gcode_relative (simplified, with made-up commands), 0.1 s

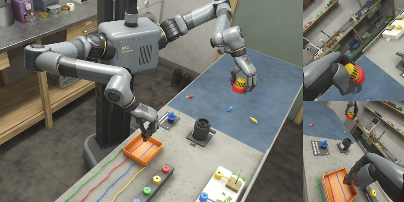R 553 -184 122, 3 6 -100, 50 86 6, 2, tips 16 36 124, 24 55 126, 6 54 124, -13 48 121. L 554 283 198, 0 0 -100, -97 -25 0, 50, tips 16 -13 123, 27 -81 125, 6 -79 125, -15 -72 121. Base. Camera 1234 -654 887, -65 46 -60, 51 86 10

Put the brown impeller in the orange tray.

T1 G91 G1 X-0.3 Y-0.2 Z-3.4 A0.0 B0.0 C0.0 S0.3
T2 G91 G1 X0.0 Y0.0 Z0.0 A0.0 B0.0 C0.0 S35.4
